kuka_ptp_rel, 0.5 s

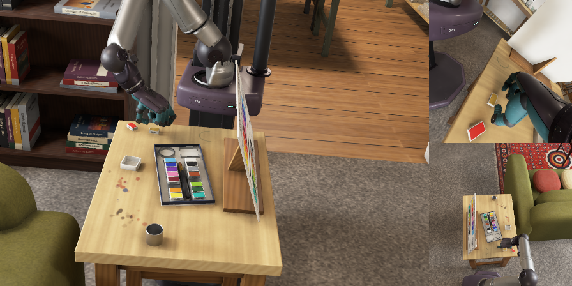R joints 79 39 56 108 1 66 -118, 370 -124 24, 1 0 -100, -4 100 0, 22, tips 17 21 106, 17 73 108, 7 43 75, -9 40 66, -21 39 60. Torso joints 545. Base. Camera 1713 166 818, -85 -7 -52, -13 99 9

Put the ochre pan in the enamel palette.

PTP_REL {A1 0.30, A2 0.21, A3 -0.27, A4 0.37, A5 -0.15, A6 -0.41, A7 -0.25}
